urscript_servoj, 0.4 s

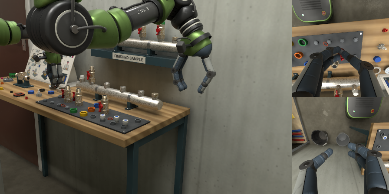R joints 9 -12 120 -39 -95 -111, 378 -334 196, 0 0 -100, -8 100 0, 37, tips 0 -28 146, 12 27 147, -12 27 147. L joints 7 -13 104 -39 -79 -103, 382 327 93, 0 0 -100, 16 99 0, 1, tips 0 11 145, 12 -7 147, -12 -6 146. Torso joints 790. Base. Camera -298 -688 375, 77 58 -28, 61 -79 3
servoj([0.1484, -0.2124, 2.0918, -0.6770, -1.6663, -1.9454]) # right
rq_move(180) # right
set_thumb([0.000, -0.028, 0.146]) # right
set_index([0.012, 0.027, 0.147]) # right
set_middle([-0.012, 0.027, 0.147]) # right
servoj([0.1259, -0.2354, 1.8106, -0.6763, -1.3871, -1.7968]) # left
rq_move(253) # left
set_thumb([0.000, 0.011, 0.145]) # left
set_index([0.012, -0.007, 0.147]) # left
set_middle([-0.012, -0.006, 0.146]) # left
set_torso([0.790])
set_base([0.000, 0.000, 0.0000])

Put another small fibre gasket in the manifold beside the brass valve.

set_index([0.012, 0.026, 0.147]) # right
set_middle([-0.012, 0.026, 0.147]) # right
servoj([-0.0459, -0.0212, 1.7026, -0.6938, -1.5826, -1.7245]) # left
rq_move(255) # left
set_thumb([0.000, 0.008, 0.144]) # left
set_index([0.012, -0.004, 0.145]) # left
set_middle([-0.012, -0.004, 0.145]) # left
set_base([0.000, 0.000, 0.0002])
